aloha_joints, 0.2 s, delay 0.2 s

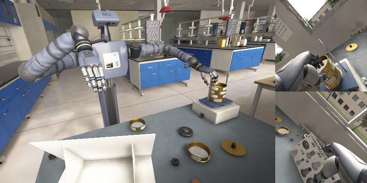R joints 82 50 -55 109 -116 97 -132, 557 -234 402, 0 0 -100, 100 0 0, 96, tips 15 -12 123, 21 106 124, 4 106 125, -13 107 122, -28 104 102. L joints 61 90 -78 92 72 -12 17, 563 552 233, 42 3 -91, -91 0 -42, 24, tips 15 -27 124, 21 -67 125, 4 -66 125, -12 -67 121, -28 -69 109. Torso joints 723. Base. Camera 1094 -362 574, -80 47 -38, 52 85 -5
[1.070, 1.572, -1.367, 1.614, 1.255, -0.203, 0.302, 0.25, 0.015, -0.027, 0.124, 0.021, -0.067, 0.125, 0.004, -0.066, 0.125, -0.012, -0.067, 0.121, -0.028, -0.069, 0.109, 1.436, 0.877, -0.958, 1.899, -2.025, 1.685, -2.297, 1.00, 0.015, -0.012, 0.123, 0.021, 0.106, 0.124, 0.004, 0.106, 0.125, -0.013, 0.107, 0.122, -0.028, 0.104, 0.102, 0.723, 0.000, 0.000, 0.000]

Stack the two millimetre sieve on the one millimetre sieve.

[1.084, 1.619, -1.340, 1.755, 1.127, -0.271, 0.439, 0.25, 0.015, -0.027, 0.124, 0.021, -0.067, 0.125, 0.004, -0.066, 0.125, -0.012, -0.067, 0.121, -0.028, -0.069, 0.109, 1.436, 0.877, -0.958, 1.899, -2.025, 1.685, -2.297, 1.00, 0.015, -0.012, 0.123, 0.021, 0.106, 0.124, 0.004, 0.106, 0.125, -0.013, 0.107, 0.122, -0.028, 0.104, 0.102, 0.723, 0.000, 0.000, 0.000]
